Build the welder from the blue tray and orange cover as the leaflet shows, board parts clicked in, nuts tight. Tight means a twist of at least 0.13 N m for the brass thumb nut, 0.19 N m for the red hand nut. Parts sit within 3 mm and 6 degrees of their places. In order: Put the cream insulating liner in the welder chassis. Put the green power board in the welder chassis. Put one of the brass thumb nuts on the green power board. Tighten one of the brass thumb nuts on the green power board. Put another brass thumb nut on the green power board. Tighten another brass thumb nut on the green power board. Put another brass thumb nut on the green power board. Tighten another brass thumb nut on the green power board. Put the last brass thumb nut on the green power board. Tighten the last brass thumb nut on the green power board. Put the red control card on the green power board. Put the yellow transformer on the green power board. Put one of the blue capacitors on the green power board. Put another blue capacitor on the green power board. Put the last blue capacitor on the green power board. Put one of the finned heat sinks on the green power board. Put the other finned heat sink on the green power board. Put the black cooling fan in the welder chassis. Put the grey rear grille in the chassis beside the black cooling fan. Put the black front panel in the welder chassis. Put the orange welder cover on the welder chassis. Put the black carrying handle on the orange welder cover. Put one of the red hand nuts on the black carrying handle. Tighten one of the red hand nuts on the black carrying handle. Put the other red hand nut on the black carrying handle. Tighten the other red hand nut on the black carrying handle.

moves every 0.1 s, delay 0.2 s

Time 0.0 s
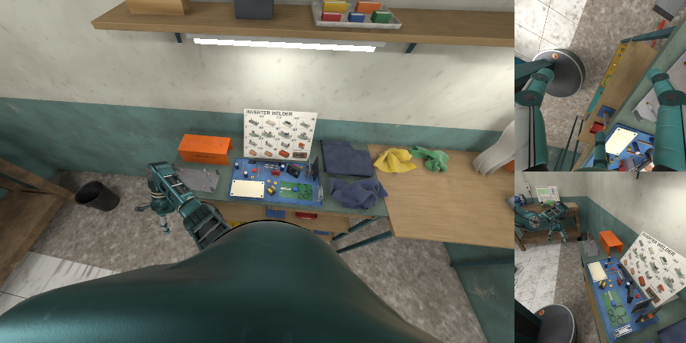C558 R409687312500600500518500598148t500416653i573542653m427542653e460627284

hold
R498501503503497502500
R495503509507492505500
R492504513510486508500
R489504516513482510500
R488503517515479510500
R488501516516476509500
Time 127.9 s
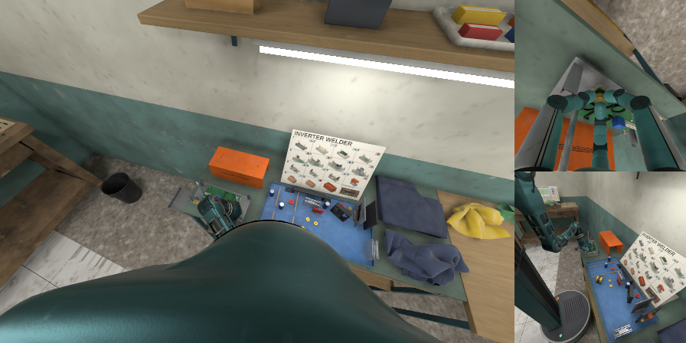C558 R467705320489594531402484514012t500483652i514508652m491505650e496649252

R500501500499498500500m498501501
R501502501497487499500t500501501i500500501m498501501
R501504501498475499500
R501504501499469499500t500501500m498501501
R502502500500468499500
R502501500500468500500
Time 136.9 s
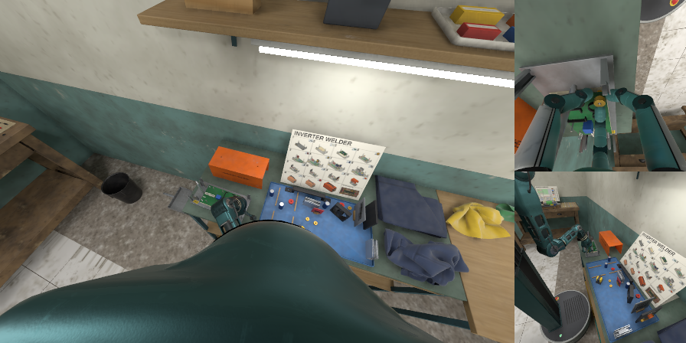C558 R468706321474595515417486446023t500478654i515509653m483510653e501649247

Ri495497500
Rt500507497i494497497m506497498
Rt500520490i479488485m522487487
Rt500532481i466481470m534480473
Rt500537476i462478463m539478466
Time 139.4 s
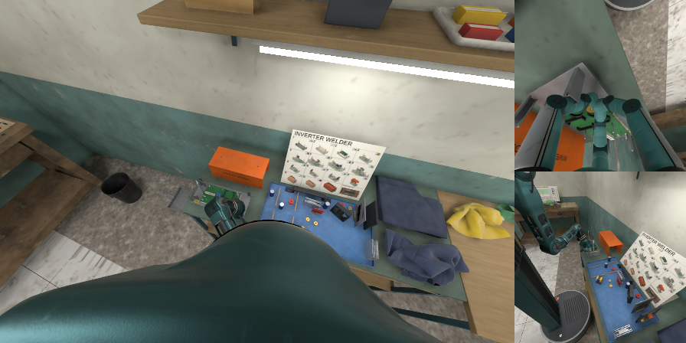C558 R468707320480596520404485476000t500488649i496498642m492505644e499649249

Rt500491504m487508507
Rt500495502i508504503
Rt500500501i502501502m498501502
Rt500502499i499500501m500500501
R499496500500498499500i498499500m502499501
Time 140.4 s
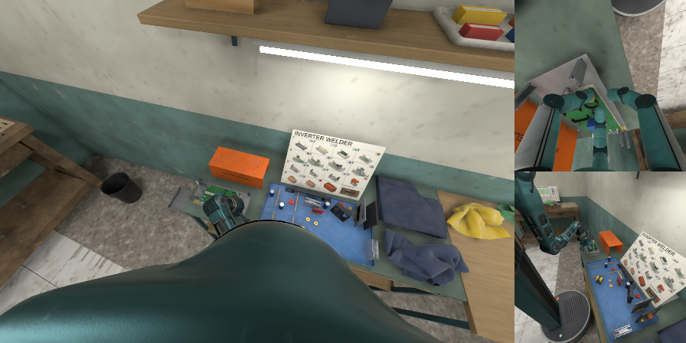C558 R467702319480597516408487462025t500480652i518511652m482511653e499649249

R497501500498472493500m501499499
R499500501498473493500
R500500502499474493500
R502500503500476493500
R503499504501478493500
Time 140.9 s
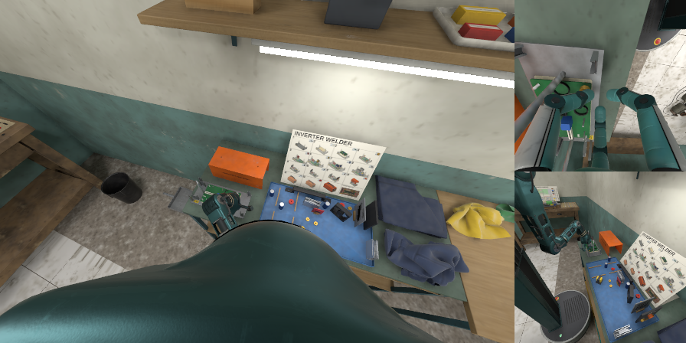C558 R466702319487599502438494422023t500480652i517510652m483510652e499649249

R503498505502479492500
R503498506502481492500
R503498506501483493500
R503498506501485494500
R502498506502488495500
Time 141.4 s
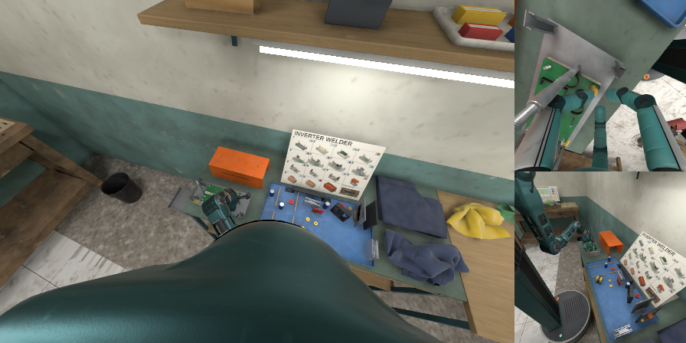C558 R467701321502600502473502404023t500480653i517510652m483510652e499649249

R502500505502490496500
R502503503502492496500
R501503502501495497500
R500502501
hold
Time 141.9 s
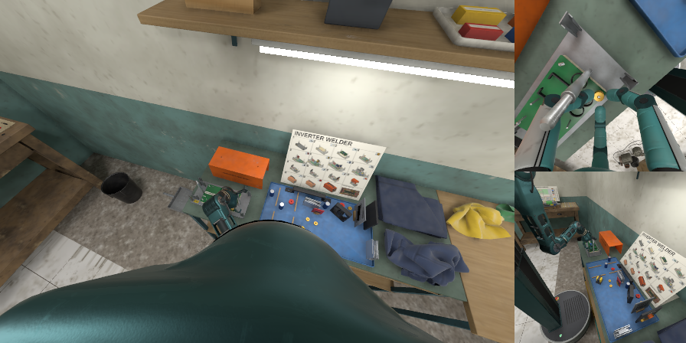C558 R469701324510599506494506400023t500480653i517510652m483510652e499649249

hold
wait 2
R500503500500499500500
R499507501500499501500
R499509501
R499508500
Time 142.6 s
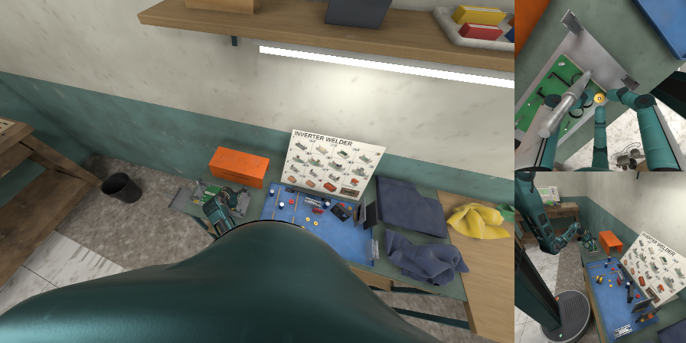C558 R469702324510599506495506400023t500480653i517510652m483510652e499649249

hold
hold
R501500500
Rt500505500i496498500m504498500
hold
Rt500505500m504498500
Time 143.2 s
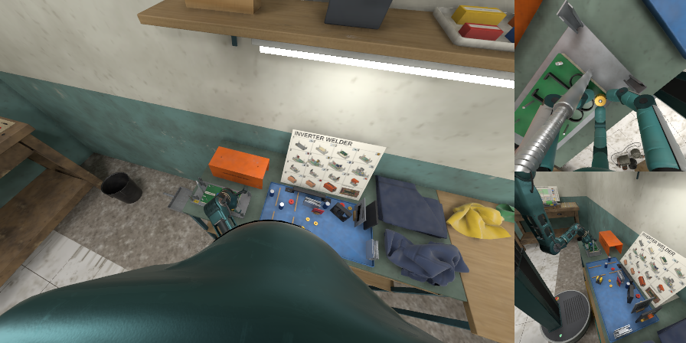C558 R468705325510599506495506400023t500480653i517510652m483510652e499649249

Rt500501500i496498500m504498500
Rt500501500i499500500m501499500
Rt500514493i484491491m516491490
Rt500526484i471483477m530483476
Rt500533476i463478464m538478464
R500500500500504500500t500532477i464479466m537479466
R500499500500510500500t500531478
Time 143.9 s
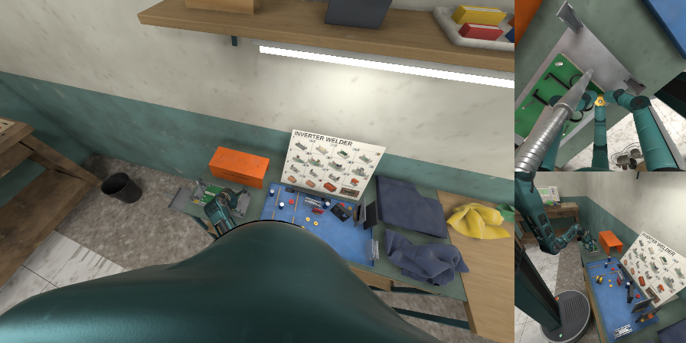C558 R468705325510599506495506400012t500486652i512507652m487507652e499649249

R500499499500514500500t500530479
R500499500500516500500
R500499500500513500500
hold
hold
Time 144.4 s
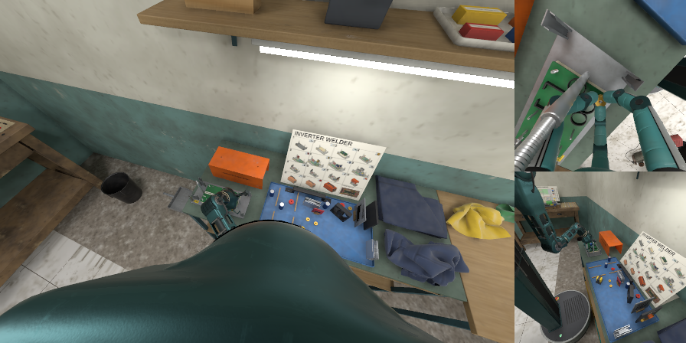C558 R468706325510599504476506403011t500487651i512507651m488507651e497649251

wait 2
Rt500516491i479488486m521488486
Rt500499500i499500500m501500500
Ri501500500m499500500
Rt500499500i501501500m499501500
Rt500499499i501501499m499501499
hold
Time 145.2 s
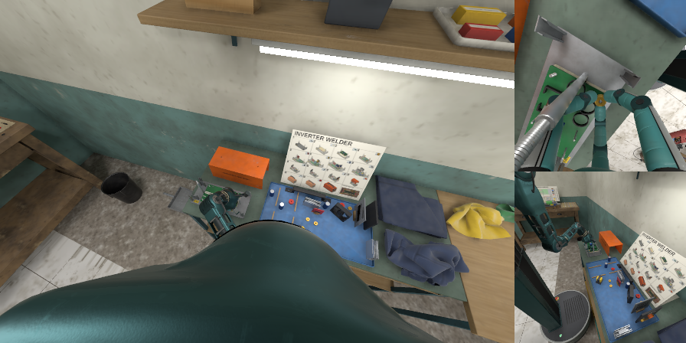C558 R468705325510599503471506404015t500485652i514508652m486508652e496649253

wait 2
R500500499500493500500
R500500499500480500500
R500499500501478500500t500497501i498499501m502499501
R501499500501489500500
R500500500m502499501
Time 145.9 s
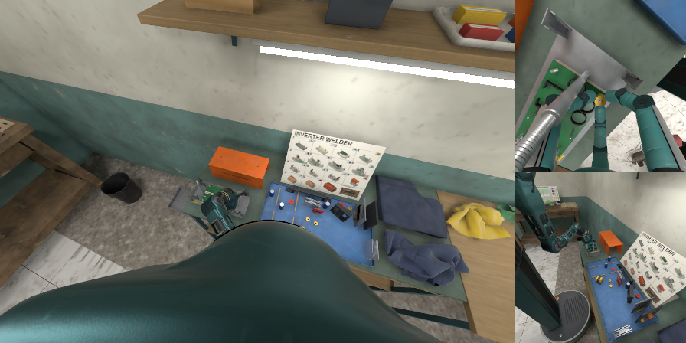C558 R468705325510599505485506401018t500483651i515509651m485509651e498649250

Ri499500500m500500499
Rt500513495i484491491m515491491
Rt500525486i471483477m529483478
Rt500530480i463479465m536479467
Ri464479466m535480468
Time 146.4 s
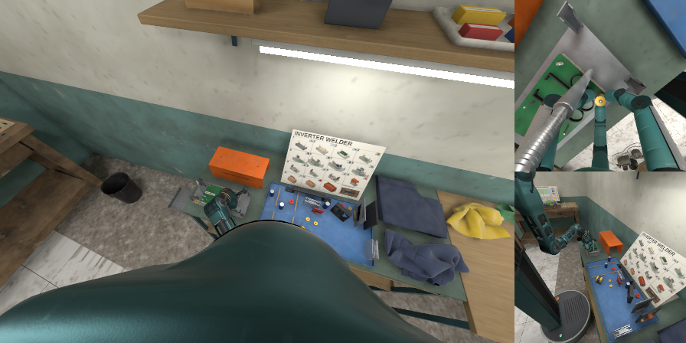C558 R468705325510599506495507400015t500483651i513508652m487508651e499649249

R500499500500503500500m534480469
R501499500500510500500t500527482
R501499501500515500500
R500499501500516500500
R500499500500512500500
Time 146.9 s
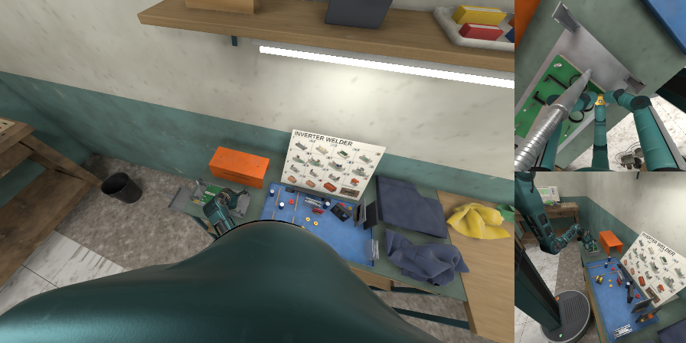C558 R468705325510599506488507401011t500486650i512507651m489507650e498649250

hold
hold
Rt500521487i471483477m527485479
R501499500t500507496i489494494m510494494
R501499500500498500500t500499500i501500500m500500501
R501499500500487500500m499500500
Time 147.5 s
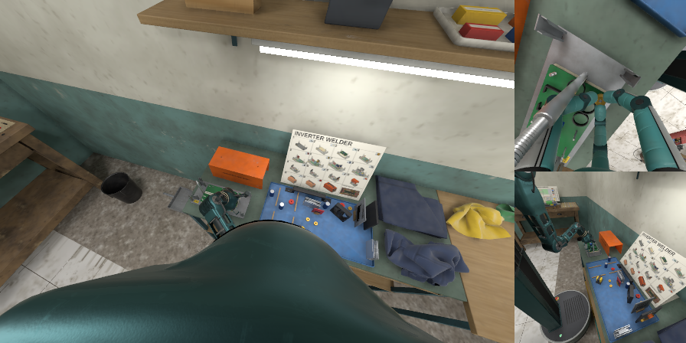C558 R468705325510599504472507404011t500486650i512507651m489507650e496649252

R501500500500477500500t500501500i494497497m504498498
R501500500500483500500t500514493i477487486m520488487
Rt500525485i465480472m533481473
R500500500500499500500t500528481i463479466m537479466
R500500500500501500500t500526483m536479467
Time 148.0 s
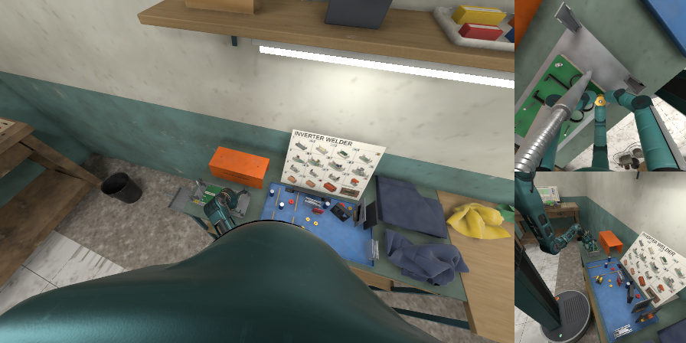C558 R468705325509599506494507400013t500485650i513507651m487507651e499649249

R500501500500507500500t500517489i464479466m537479466
R500503501500513500500t500520485i467481470m535480468
R500503502499516500500m534481470
R500503502499515500500
R500503501500510500500
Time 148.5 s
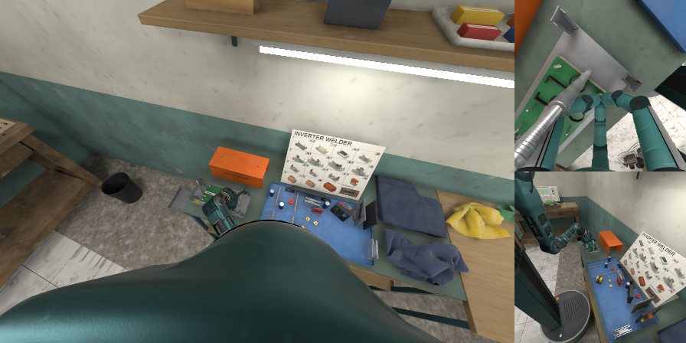C558 R468704325510599506488507401004t500491648i509505649m489506649e498649251

hold
hold
R500500501500500500500
hold
hold
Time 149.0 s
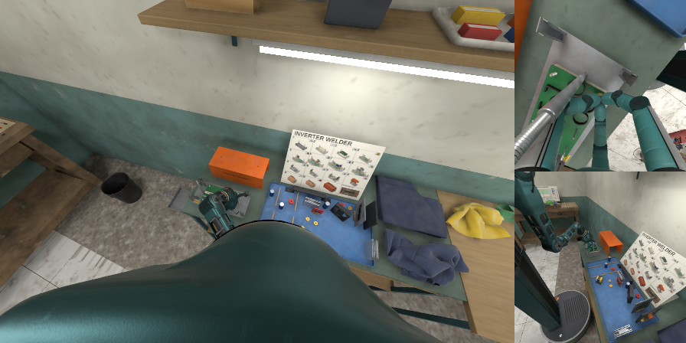C558 R468704325511599504471507404005t500491648i509505649m489506649e496649253

hold
R500500500500500500500
hold
hold
hold
hold
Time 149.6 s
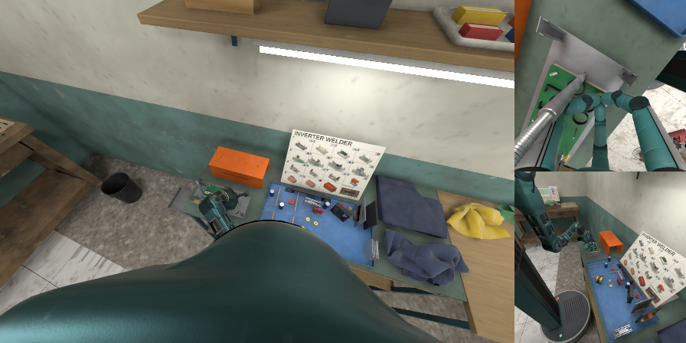C558 R468704324510599503472506404004t500491648i509505649m489506649e496649252

Rt500518487i471483475m530483475
Rt500507496i485491490m516491490
R500501500500492500500t500494503i502501501m500500501
R500503501501479500500t500491504i505503503m495503503
R500504501501479500500t500502499i491495495m509495496
R501505501500490500500t500499501i495497498m504498498
R501505501500501500500t500501500i497498499m503498499
R500505502500510500500m502499499
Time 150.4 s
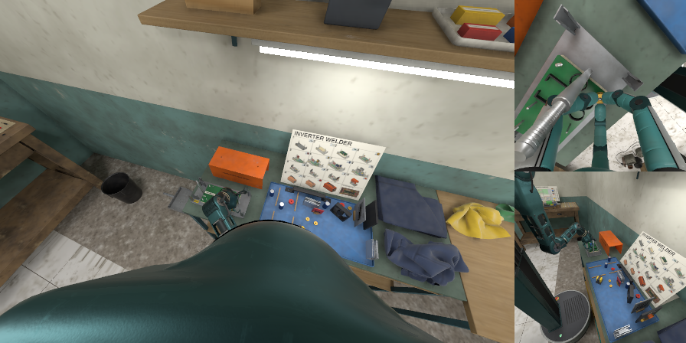C558 R468704325510599506493507401009t500487650i510506650m488507651e499649250

R500505502499515500500
R501505501499516500500
R501505501500512500500
hold
hold
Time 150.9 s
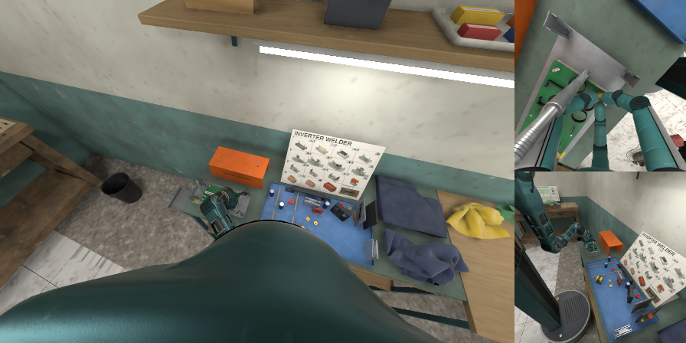C558 R468704325510599504476507403008t500488650i510506650m489507650e497649252

R500501501
hold
Rm503498499
hold
hold
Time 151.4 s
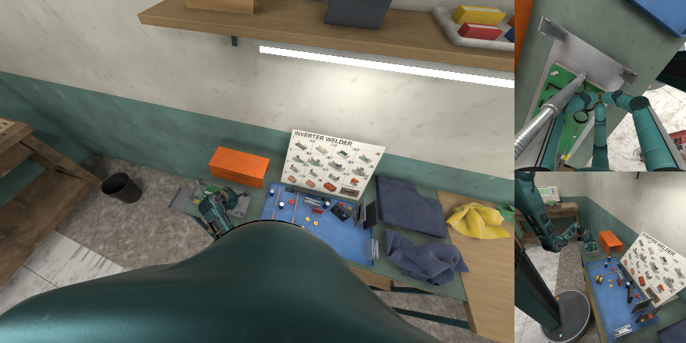C558 R468704325511599504472507404008t500488650i510506650m489507650e496649253

R500500500
hold
Ri497498499
Rt500501500i496498498m503498498
R500500500
Ri496497498m504498498
Ri497498498m502499499
hold
Ri496498498m502499499
Rt500498500i499499499m501500500
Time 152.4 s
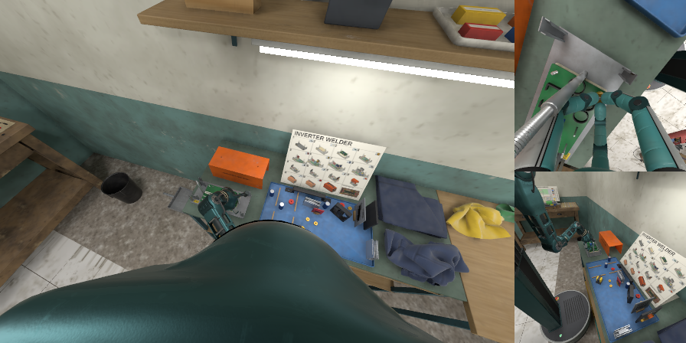C558 R468704324511599504472507404006t500488650i509505650m490506650e496649252

Rt500495502i504502501m496502502
Rt500493502i507504502m493504503
Rt500494502i507504502m493504503
hold
R500500500500498500500
R501503500500487500500
R501505501500477500500t500503500i498499500m503498500
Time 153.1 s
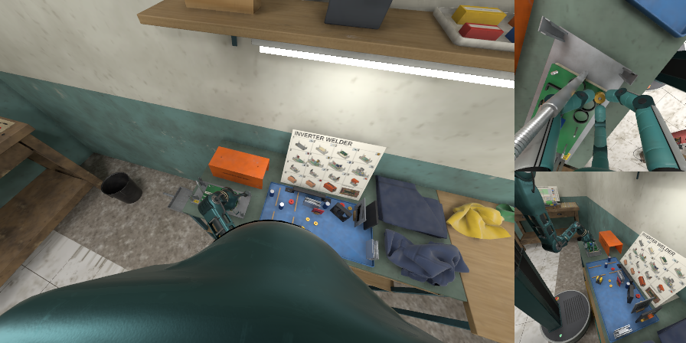C558 R468704324511599504472507404020t500481652i516509652m484509652e496649252

R501504500500483500500t500505500i496498500m505497500
hold
R500500500500499500500t500505500i496498500m505497500
Rt500506497i492495496m509495495
Rt500519489i476486483m524486482
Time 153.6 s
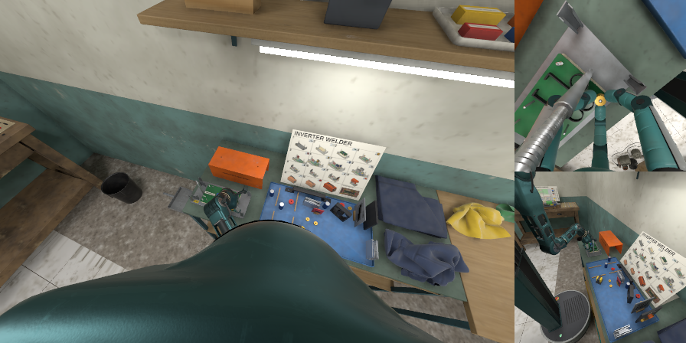C558 R468705325509599506495507400016t500484653i514508653m486508653e499649249

Rt500529480i464479468m536479467
Rt500531478i462478464m537478464
R501499500500501500500i463479465m537479465
R501499500500507500500t500529479
R500499500500513500500
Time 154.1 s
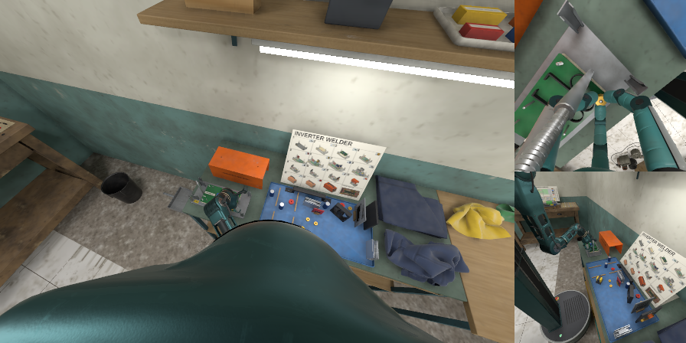C558 R468705325509599506495506400011t500487651i513507652m488507652e499649249

R500499500500515500500i463479466
R500499500500515500500
R500499499500509499500
R500499499500503499500
hold
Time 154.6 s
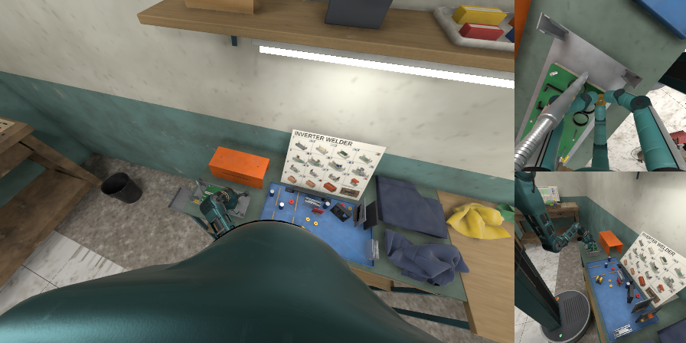C558 R468705325510599503472506404011t500487651i513507651m488507652e496649252

hold
Rt500516491i479488486m521488486
Rt500501500i499500500m501500500
Rt500499500i501500500m499500500
Rt500499500i501501500m499500500
Rt500499499i501501499m499500499
Rt500498499i502501499m499501499
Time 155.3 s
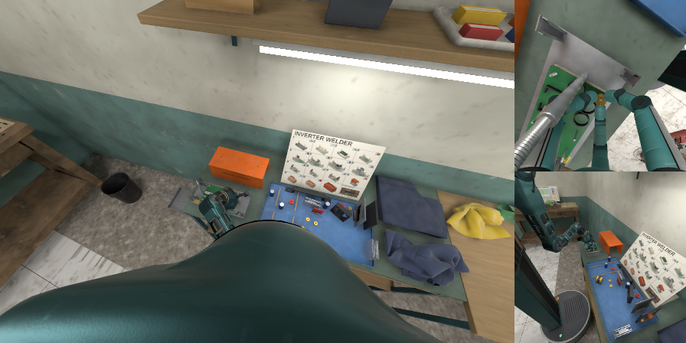C558 R468705325511599503471506404015t500485652i515508652m486508653e496649253

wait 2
Rt500501500
Rt500499501i500500501m498501501
Rt500498501i501500501
hold
Rm499501500
R500492500t500499500
R500477500
R500464500
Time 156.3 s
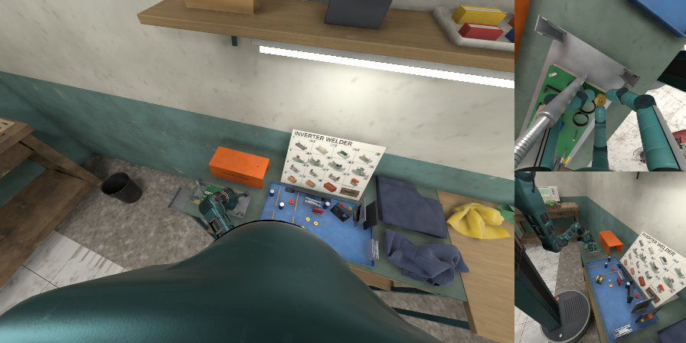C558 R468705325511599503471506404022t500481652i517510652m484509652e496649253

R500455500
R501454500500501500500
R500457500500502501500
R500469501501506502500
R500486501503512504500
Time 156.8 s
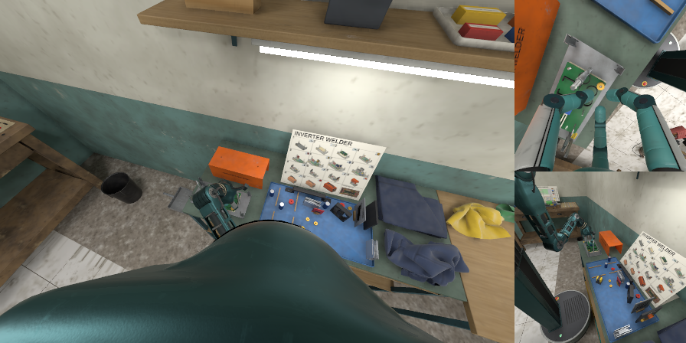C558 R468688325510599504471507404023t500480652i517510652m483510652e495649255

R500497501504515506500
R500500500504516506500
R501500500503516506500
R500501500503515507500
R500501501503515507500
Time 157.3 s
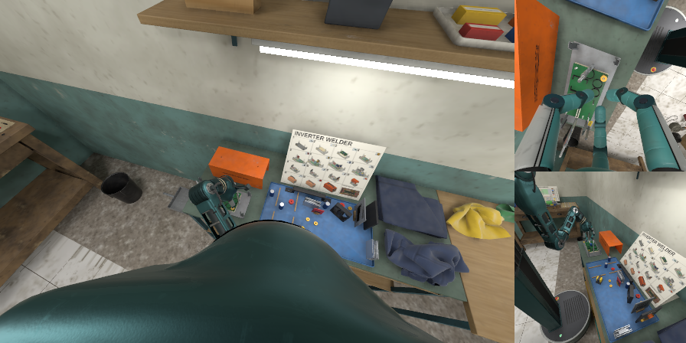C558 R468677325504600507453508412023t500480652i517510652m483510652e493648256

R500501501502516507500
R500500501502516508500
R500500501501516508500
R501501500501515508500
R500501500501515508500
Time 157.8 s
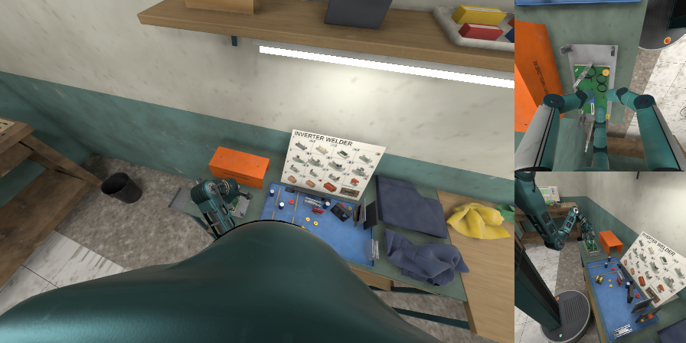C558 R468678326492599514426503433023t500480652i517510652m483510652e494648256

R500501500501515508500
R500501500500515508500
R500505500500514508500
R500511501500512507500
R500523501499508505500
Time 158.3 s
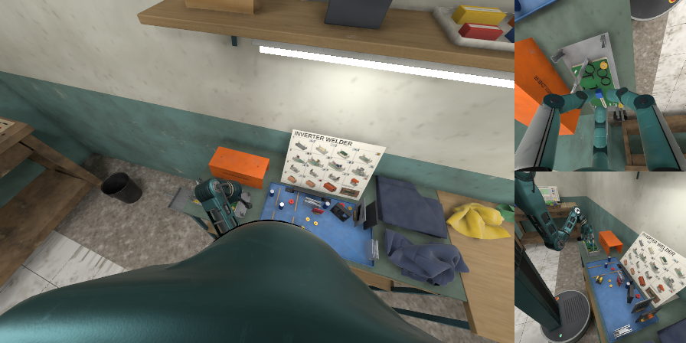C558 R468678326483597519411493454023t500480652i517510652m483510652e495648256

R500538501
R500544500
R500540499
R500531499
R500523500
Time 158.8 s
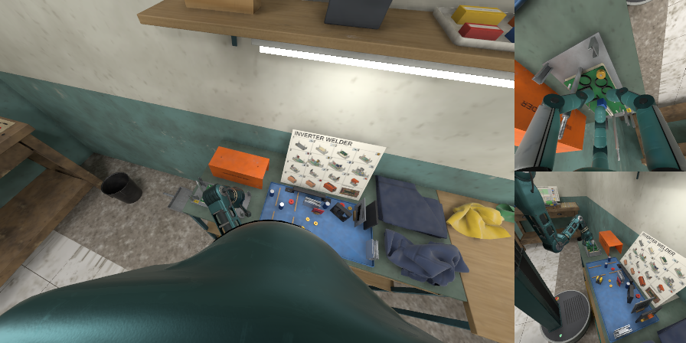C558 R467694326477595521406484469023t500480652i517510652m483510652e497649253

R500514500
R500506500
hold
hold
hold
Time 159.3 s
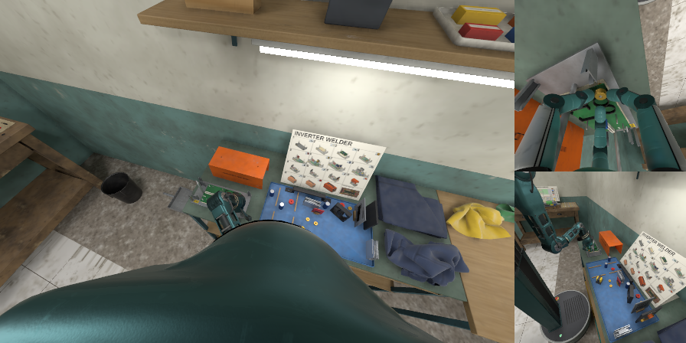C558 R467705326477595521406484468023t500480652i517510652m483510652e498649252

R500500500500501500500
R500500500500506500500t500508497i489494495m511494495
R500500501500524500500t500519490i475486484m524486484
R501500501500539500500t500523487i470483478m529484479
R501499502500528500500t500516492i478487486m514492490
R501499501499505500500t500504498i492495496m497502502
